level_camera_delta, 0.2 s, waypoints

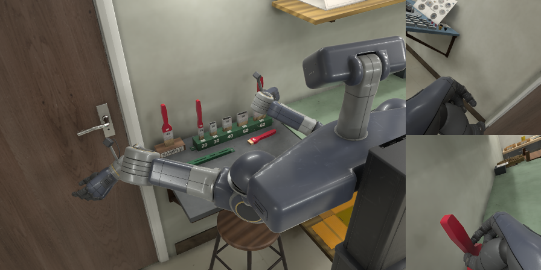R 196 788 1316, -36 51 79, 91 0 41, 7, tips 15 31 124, 15 61 125, 7 44 67, -10 41 60, -22 40 55. L -488 840 851, -86 44 24, 24 -4 97, 18, tips 15 -24 125, 16 -70 126, 6 -44 74, -10 -40 66, -21 -39 59. Base. Camera 959, -4 60 80, 100 7 0

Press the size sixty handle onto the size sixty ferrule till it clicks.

R500505501500500500493t500503499i500496499m499500499r500500500l500500500 L500500500500500500499t500500500i500500500m500500500r500500500l500500500 B500500500
